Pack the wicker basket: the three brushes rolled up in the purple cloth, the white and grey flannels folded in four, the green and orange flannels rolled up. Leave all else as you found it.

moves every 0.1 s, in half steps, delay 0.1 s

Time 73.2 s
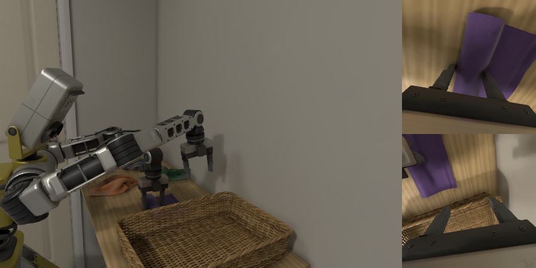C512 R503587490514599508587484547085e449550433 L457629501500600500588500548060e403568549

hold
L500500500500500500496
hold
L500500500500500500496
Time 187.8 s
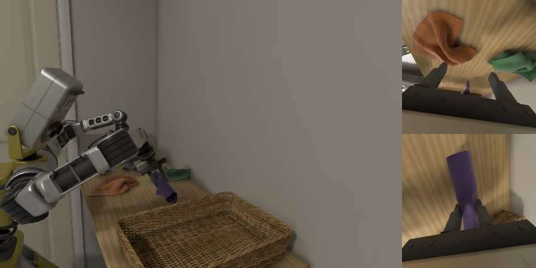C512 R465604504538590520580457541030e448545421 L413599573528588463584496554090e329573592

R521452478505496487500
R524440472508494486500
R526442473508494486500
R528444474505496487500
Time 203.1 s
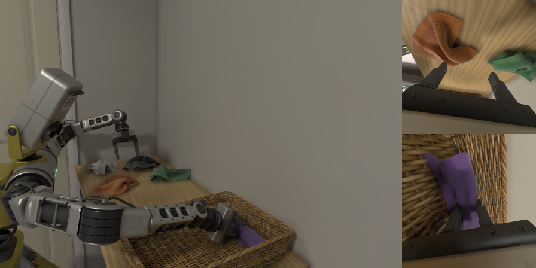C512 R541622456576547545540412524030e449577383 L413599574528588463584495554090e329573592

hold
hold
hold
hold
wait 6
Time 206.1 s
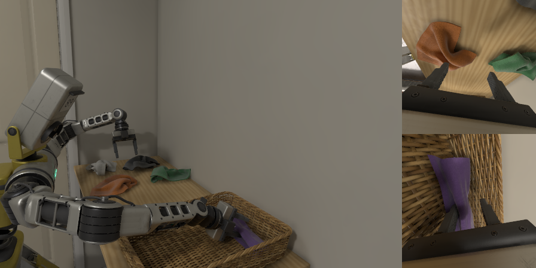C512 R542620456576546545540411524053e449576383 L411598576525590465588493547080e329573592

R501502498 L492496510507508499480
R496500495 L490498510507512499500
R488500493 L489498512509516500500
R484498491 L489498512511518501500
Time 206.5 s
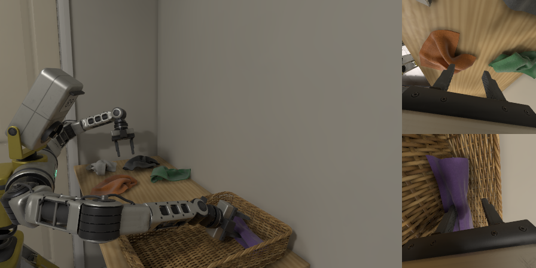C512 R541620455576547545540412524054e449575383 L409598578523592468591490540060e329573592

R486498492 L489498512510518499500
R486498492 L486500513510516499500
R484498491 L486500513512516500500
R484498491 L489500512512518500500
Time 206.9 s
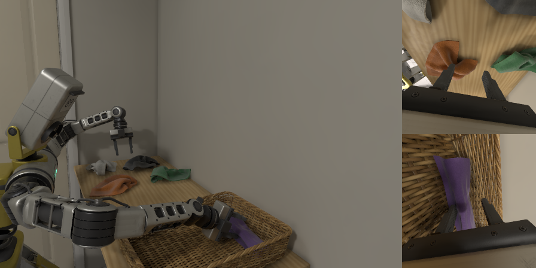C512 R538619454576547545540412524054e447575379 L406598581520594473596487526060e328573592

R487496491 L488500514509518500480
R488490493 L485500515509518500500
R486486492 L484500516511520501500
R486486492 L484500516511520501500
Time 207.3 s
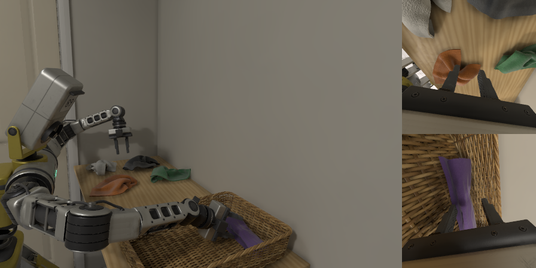C512 R535618452576547545540412524054e445576376 L403598584516596478598486512040e328573592

R486486492 L484500516511520501500
R488484493 L481500517511520501500
R488482493 L481500517511522501490
R487480495497500505500 L481504517510524503500
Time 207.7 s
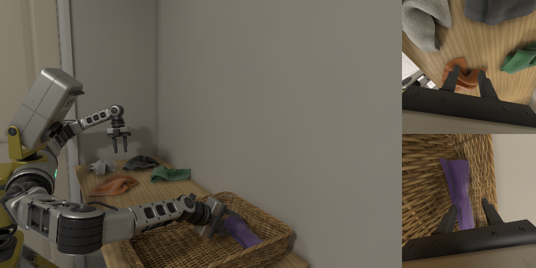C512 R532614450576547545540412524054e443575373 L399597588512598483599487495040e327573592

R484476496495500509500 L483506518510528503500
R485474498495500509500e494476499 L480508519510530503500
R486474497494500511500 L480506519510530503500
R485472498494500511500 L480506519510530503500
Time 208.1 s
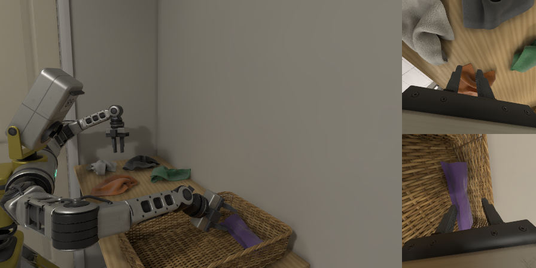C512 R529609449573553543545415527054e441572372 L395599592507599489596490473030e326574592

R484474496494500511500 L480506519510530503500
R484474496495500509500 L481508517510530503500
R486474497495500509500 L481508517511530504500
R486474497494500511500 L480506519511530504500
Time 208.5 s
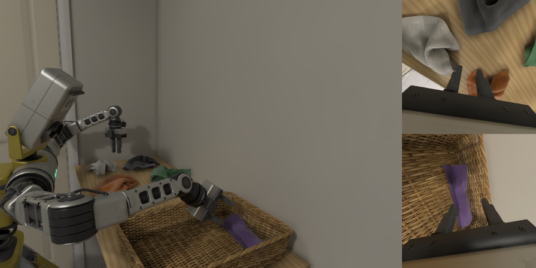C512 R525603448569560541551420530054e440568371 L391600596503600495587495451030e324575592

R486476497494500511500 L481506517509528505500
R491484500 L490504510505516503500
hold
R500500500 L500500500500500500500
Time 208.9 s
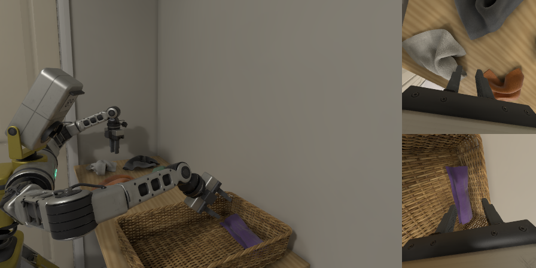C512 R523599448565565539556424533054e439566372 L388601599500600500578500438030e323576592

hold
L499504502
L493524508500502500500
L488544514
L484552516500502500500
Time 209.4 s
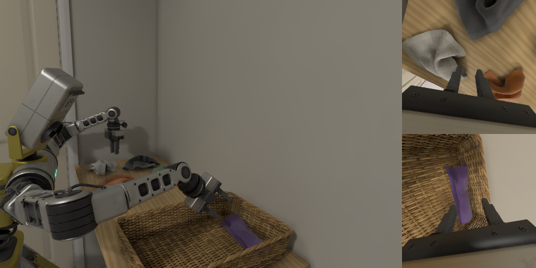C512 R523599448565565539556424533054e439566372 L388603599500600500578500437030e322577591

L484552516500502500500
L486554517500504500500
L486552517
L489542512
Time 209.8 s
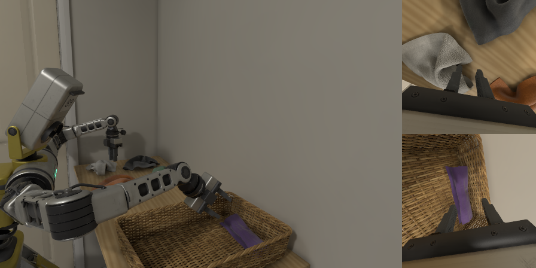C512 R523599448566565539556424533054e439566372 L384615603500600500577500436030e316581591

L495530504
L496526503
L496526503
L496526503
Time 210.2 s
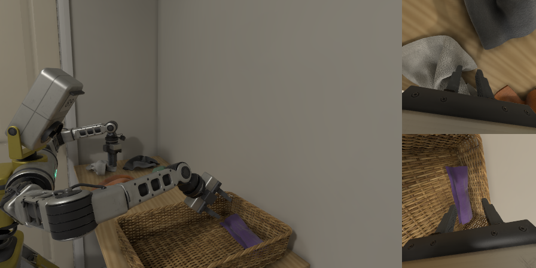C512 R523599448565565539556424533054e439566372 L383623605500600500576500435030e314582590

L497524501
L497516501
hold
L500500500498500499497
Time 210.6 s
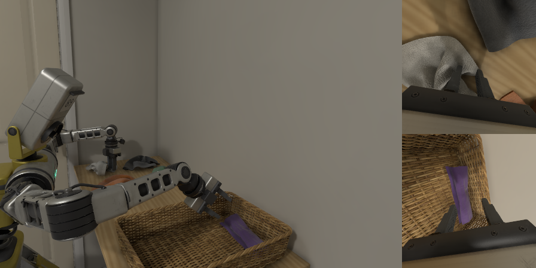C512 R523599448566565539556424533054e439566372 L382628605500600500576500435030e312583589

hold
L500500500500500500500
hold
hold
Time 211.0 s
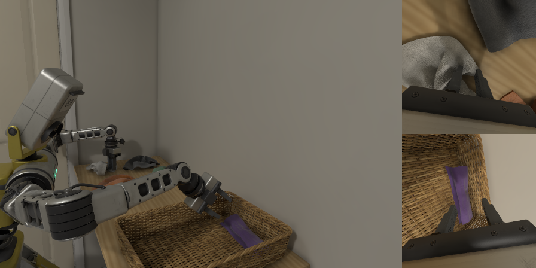C512 R523599448566565539556424533054e439566372 L382627605500600499576500435027e312583589

L502502501
L502504501
L500504500
L498504499
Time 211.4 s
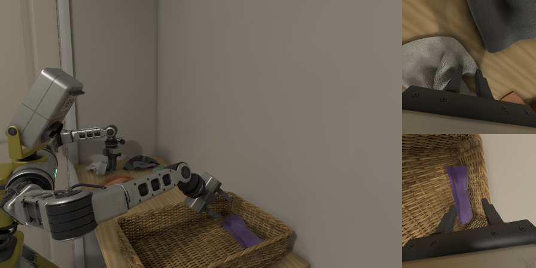C512 R523599448566565539556424533054e439566372 L382628605500600500576500435027e313583589

L500504500
L500504500
L500506500
hold
L500504500500500500492
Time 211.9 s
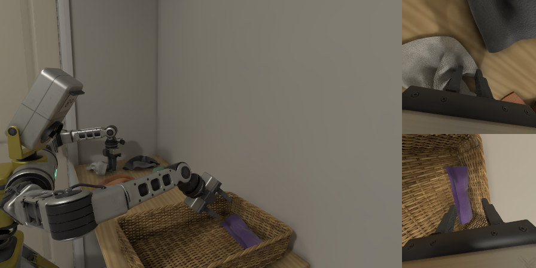C512 R523599448566564539556424533054e439566372 L382628605500600500576500435027e312583589

hold
L501506498
hold
L500504500498500499496
hold
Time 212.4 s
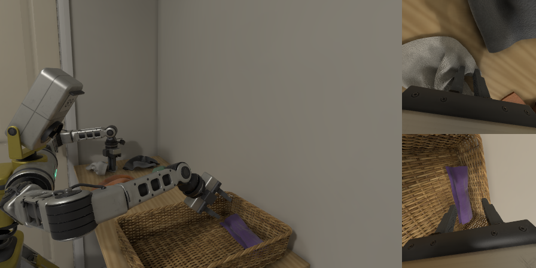C512 R523599448566564539556424533054e439566372 L382628605500600500576500435016e312583589

L501506498
hold
L502506501500500500494
hold
L501506498
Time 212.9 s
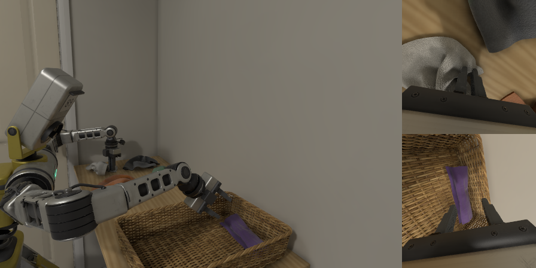C512 R523599448566564539556424533054e439566372 L382628605500600500576500435009e312583589

hold
L501506498500500500497
hold
L503506499498500499504
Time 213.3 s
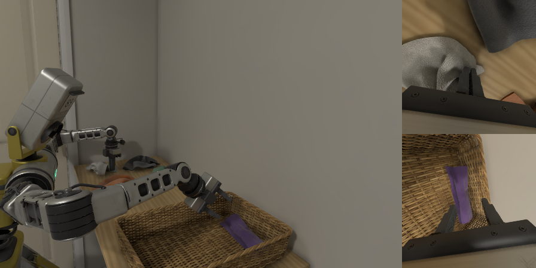C512 R523599448566564539556424533054e439566372 L382628605500600500576500435004e312583589

hold
L500506500500500500495
hold
hold
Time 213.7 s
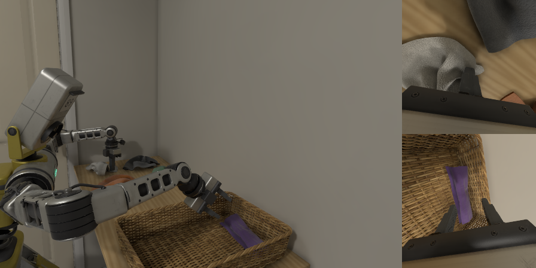C512 R523599448566564539556424533054e439566372 L382628605500600500576500435000e313583589

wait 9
L502488501
L504478502500502500536
L505482503500510500500
L506490506500520500500
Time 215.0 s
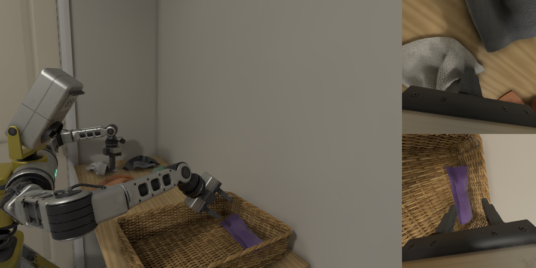C512 R523599448565565539556424533054e439566372 L383626605500600500576500435012e313583590

L506494506500524500500
L506496506500524500500
L506496506500524500500
L505498507502524501500
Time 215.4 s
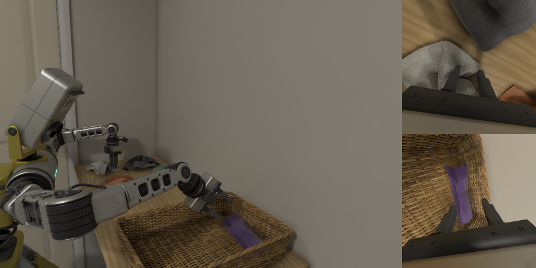C512 R523599448566565539556424533054e439566372 L384624606500600500564500423036e315582590

L503508504502514501500
L501518503500504500500
L499522502
L498522504
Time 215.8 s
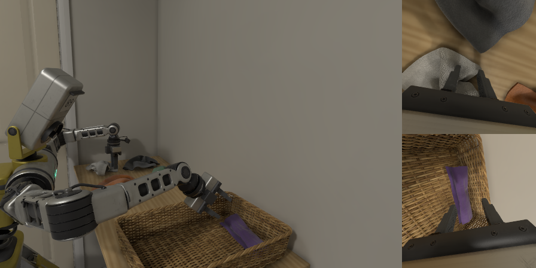C512 R523599448566565539556424533054e439566372 L385626607499600500555501417036e316582590

hold
hold
hold
L500502500
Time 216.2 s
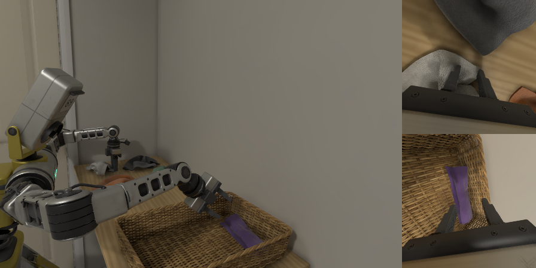C512 R523599448566565539556424533054e439566372 L384629608500600500556501417036e315583590

hold
hold
L500504500
L500506500
hold
L500506500
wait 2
L500506500500500500493
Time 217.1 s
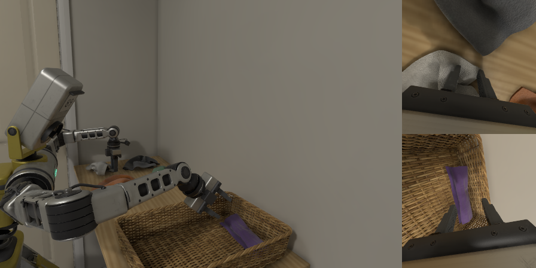C512 R523599448566564539556424533054e439566372 L384629608500600501556501417036e315583590

hold
hold
L498508499
L498508499499500502497
L500506500499500502506
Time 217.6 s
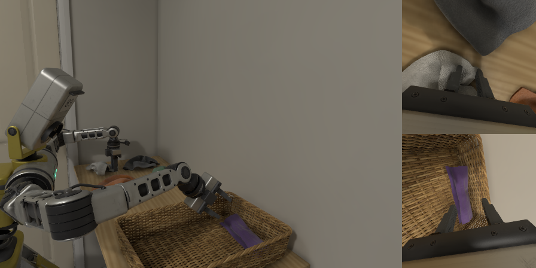C512 R523599448566564539556424533054e439566372 L384629608500600501556501417030e315583590

L500508500499500502504
hold
L500506500500500500505
hold
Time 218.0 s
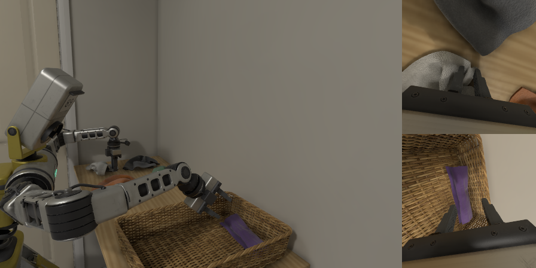C512 R523599448566564539556424533054e439566372 L385629608499600501556501417021e315583590

L497508501500500500505
hold
L498506499499500502504
hold
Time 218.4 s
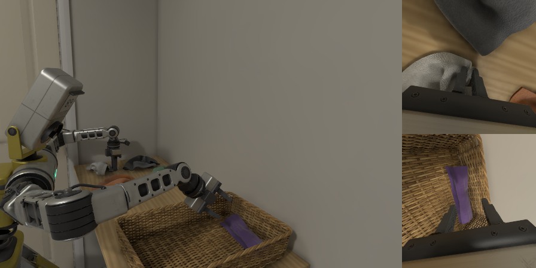C512 R523599448566564539556424533054e439566372 L385629608500600501556501417013e315583590

L500508500499500502504
hold
L499508502500500500490
hold
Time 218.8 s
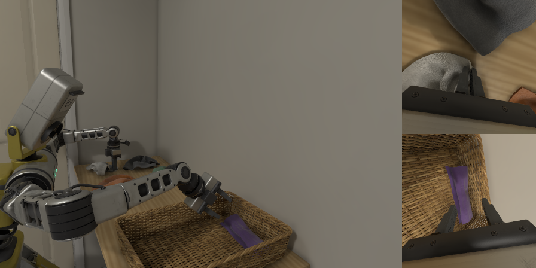C512 R523599448566564539556424533054e439566372 L385629607499600501556501417006e315583590

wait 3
L499510502
L499510502499500502500
L499508502
hold
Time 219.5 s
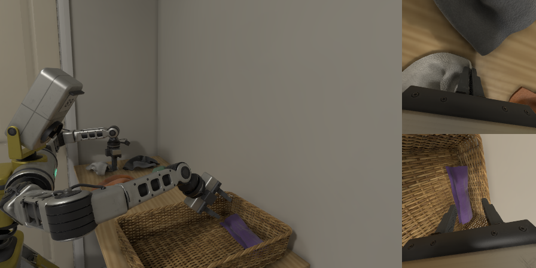C512 R523599448566564539556424533054e439566372 L385629607500600501556501417004e315583590

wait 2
R502492501e500492500 L499500502e498492499
R502480501e500480500 L499488502e498480499
R499468502e500466500 L499474502e498468499
R498458499e500458500 L500458500e498460499
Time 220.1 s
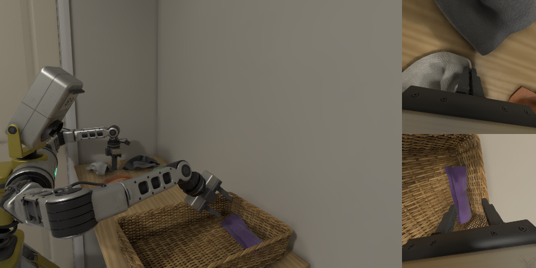C512 R523597448565565539556424533054e439564372 L384628608499600500556501417004e315581590

R500450500e500454500 L500448500e500456500
R500446500e501454503 L500444500e500454500
R500454500e502458501 L501454498e500458500
R500458500e500458500 L501458498e500458500
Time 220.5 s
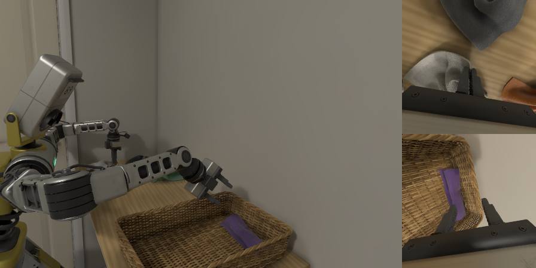C512 R523586448565565539556424533054e439554372 L384617608499600501556501417004e315572590

R500460500e500456500 L500460500e500458500
R500458500e500456500 L500456500e498456499
R500456500e500456500 L500456500e498456499
R500456500e500456500 L500456500e500456500
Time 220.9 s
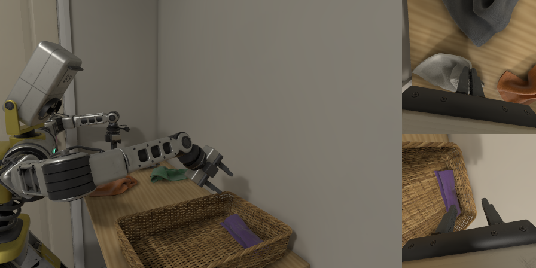C512 R523577448565565539556424533054e439545372 L384608608499600501556501417004e315562590

R500460500e500458500 L500460500e500458500
R500460500e500458500 L500460500e498458499
R500460500e500458500 L500460500e498458499
R500458500e500458500 L500460500e498458499
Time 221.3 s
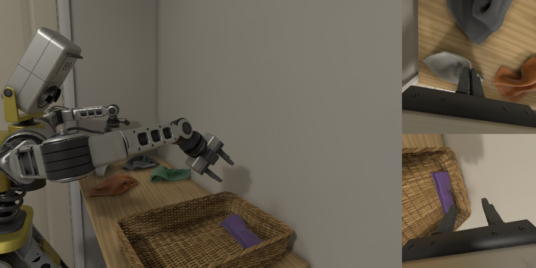C512 R523568448565565539556424533054e439535372 L384598608499600501556501417004e315553590

R500458500e500458500 L500458500e500458500
R500462500e500460500 L500462500e498458499
R500472500e500464500 L500472500e498462499
R500486500e500478500 L500484500e498476499
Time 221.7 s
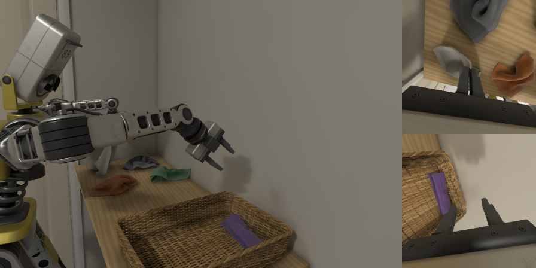C512 R523558448566564539556424533054e439526372 L384590608499600501556501417004e315543590

hold
hold
hold
hold
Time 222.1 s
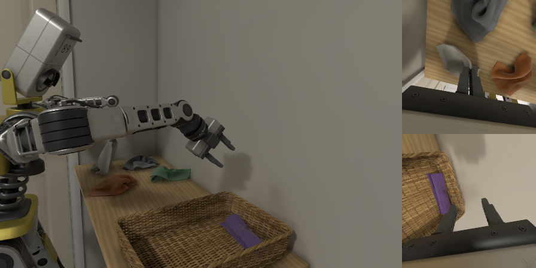C512 R523557448565565539556424533054e439523372 L384588608499600501556501417004e315540590

hold
hold
R492502502503498504506 L505468498502490492500
R484504505507496508500 L508436498503478486500
R481504505510494510500 L509422496503474481500
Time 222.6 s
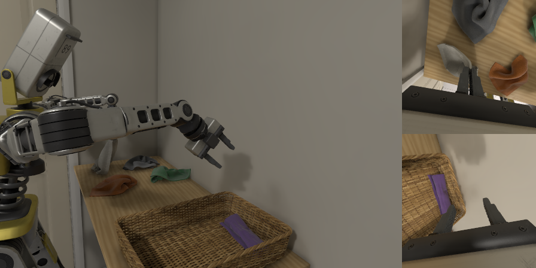C512 R521557449564565541557424532060e439523372 L385583607503600502560499420004e315540590

R481504505510494510500 L509424496502474483500
R481504505510494510500 L511426497504474484500
R480504507509494512500 L511426497504474484500
R482504508509494512500 L509426496503474481500
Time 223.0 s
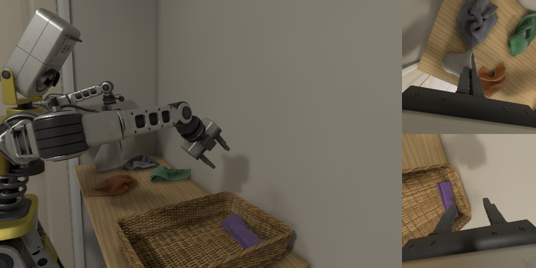C512 R517558450557567549561427529060e438525369 L387566607515599507574493433004e313539589

R482504508510496510500 L512426495503474481500
R479506509511494513500 L516432491501474482500
R478506511511492513500 L522438485498474483500
R479506513510494515500 L523440483496474482500
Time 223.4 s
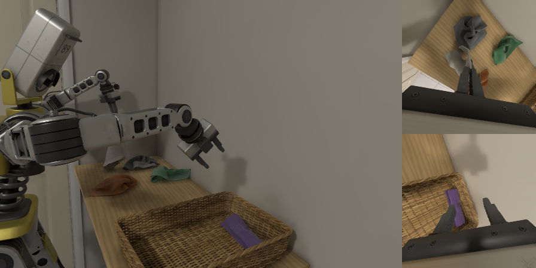C512 R513559452548567556567431526060e437527368 L390551605527596512584483448004e314537590

R478506515510494515500 L524440481496474482500
R478508515510492515500 L524442481496474482500
R479508513510492515500 L526442482496474482500
R479508513510492515500 L526440482497474480500
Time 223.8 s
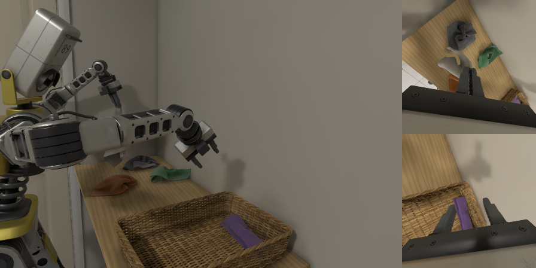C512 R508561455537567564573436525060e437529368 L395538601537592516589470466004e318534591

R478506515513494514500 L526440482497474480500
R476506514513494514500 L524440481496474482500
R476508514510492515500 L525444480496476482500
R476512514509492516500 L534464466495478484500
